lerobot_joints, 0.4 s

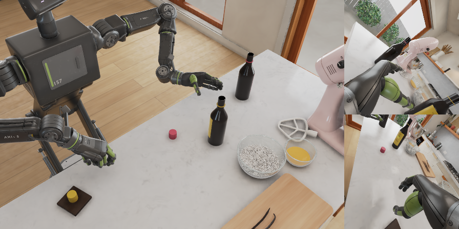R joints 107 48 -103 108 98 -49 5, 478 -110 120, -1 0 -100, 59 81 -1, 50, tips 15 15 124, 24 79 125, 7 79 125, -10 40 66, -21 39 60. L joints -9 89 -29 128 145 76 28, 456 443 121, 99 -15 0, -15 -99 -1, 96, tips 15 10 124, 21 -100 126, 4 -104 125, -13 -105 122, -28 -101 104. Torso joints 428. Camera 1150 -375 1044, -53 46 -71, 65 76 1
{"right_j1.pos": 106.7, "right_j2.pos": 48.1, "right_j3.pos": -103.2, "right_j4.pos": 107.6, "right_j5.pos": 98.1, "right_j6.pos": -49.4, "right_j7.pos": 5.1, "right_grip.pos": 52, "right_thumb_x.pos": 14.8, "right_thumb_y.pos": 14.7, "right_thumb_z.pos": 124.2, "right_index_x.pos": 23.8, "right_index_y.pos": 79.0, "right_index_z.pos": 125.5, "right_middle_x.pos": 6.7, "right_middle_y.pos": 79.3, "right_middle_z.pos": 125.3, "right_ring_x.pos": -10.2, "right_ring_y.pos": 40.5, "right_ring_z.pos": 66.0, "right_little_x.pos": -21.2, "right_little_y.pos": 39.2, "right_little_z.pos": 59.5, "left_j1.pos": -8.5, "left_j2.pos": 88.7, "left_j3.pos": -29.3, "left_j4.pos": 128.2, "left_j5.pos": 145.3, "left_j6.pos": 75.7, "left_j7.pos": 28.4, "left_grip.pos": 100, "left_thumb_x.pos": 14.9, "left_thumb_y.pos": 10.1, "left_thumb_z.pos": 123.7, "left_index_x.pos": 20.8, "left_index_y.pos": -99.5, "left_index_z.pos": 126.1, "left_middle_x.pos": 4.2, "left_middle_y.pos": -104.5, "left_middle_z.pos": 125.1, "left_ring_x.pos": -12.6, "left_ring_y.pos": -105.2, "left_ring_z.pos": 122.0, "left_little_x.pos": -27.8, "left_little_y.pos": -101.3, "left_little_z.pos": 103.9, "t1.pos": 427.9}

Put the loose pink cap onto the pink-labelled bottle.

{"right_j1.pos": 106.1, "right_j2.pos": 33.0, "right_j3.pos": -101.7, "right_j4.pos": 102.8, "right_j5.pos": 95.8, "right_j6.pos": -47.9, "right_j7.pos": 12.2, "right_grip.pos": 52, "right_thumb_x.pos": 14.9, "right_thumb_y.pos": 14.4, "right_thumb_z.pos": 124.3, "right_index_x.pos": 23.8, "right_index_y.pos": 79.2, "right_index_z.pos": 125.5, "right_middle_x.pos": 6.6, "right_middle_y.pos": 79.4, "right_middle_z.pos": 125.3, "right_ring_x.pos": -10.3, "right_ring_y.pos": 40.2, "right_ring_z.pos": 65.5, "right_little_x.pos": -20.9, "right_little_y.pos": 39.3, "right_little_z.pos": 59.5, "left_j1.pos": -7.5, "left_j2.pos": 86.1, "left_j3.pos": -28.1, "left_j4.pos": 125.1, "left_j5.pos": 154.8, "left_j6.pos": 91.9, "left_j7.pos": 25.6, "left_grip.pos": 100, "left_thumb_x.pos": 14.9, "left_thumb_y.pos": 10.0, "left_thumb_z.pos": 123.7, "left_index_x.pos": 21.1, "left_index_y.pos": -104.1, "left_index_z.pos": 124.8, "left_middle_x.pos": 4.2, "left_middle_y.pos": -104.3, "left_middle_z.pos": 125.1, "left_ring_x.pos": -12.6, "left_ring_y.pos": -105.2, "left_ring_z.pos": 122.0, "left_little_x.pos": -28.1, "left_little_y.pos": -103.5, "left_little_z.pos": 103.0, "t1.pos": 427.5}
